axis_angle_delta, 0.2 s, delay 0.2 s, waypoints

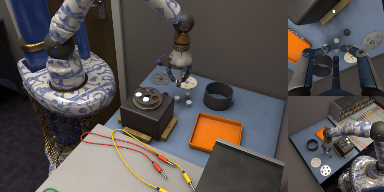R 374 333 877, 1 0 -100, -71 71 0, 28, tips 0 -22 146, 19 11 146, -19 11 146. Base. Camera 921 -311 1516, -58 49 -65, 65 76 -1

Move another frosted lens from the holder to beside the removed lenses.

position: 0.8 -5.0 7.9; rotation: -0.05 0.03 1.00 5.6; gripper: 2.8; thumb: 0.0 0.0 0.0; index: 0.0 -0.1 0.0; middle: 0.0 0.0 0.0
base: 0.1 0.1 0.0
